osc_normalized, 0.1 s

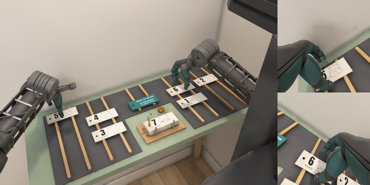R 681 -185 871, 2 0 -100, 99 12 2, 61, tips 15 9 124, 24 85 125, 6 85 125, -10 41 66. L 704 320 872, 2 0 -100, -99 -12 -2, 61, tips 15 -9 124, 24 -84 126, 6 -85 125, -10 -40 66. Base. Camera -22 193 1469, 75 -20 -63, -31 -95 -6

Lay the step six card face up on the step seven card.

[-0.001, 0.001, -0.032, 0.000, 0.000, 0.000, -0.28, 0.000, 0.000, 0.000, 0.000, 0.000, 0.000, 0.000, 0.000, 0.000, 0.000, 0.000, 0.000, 0.000, 0.000, 0.000, 0.000, 0.000, 0.000, -0.28, 0.000, 0.000, 0.000, 0.000, 0.000, 0.000, 0.000, 0.000, 0.000, 0.000, 0.000, 0.000, 0.000, 0.000, 0.000]
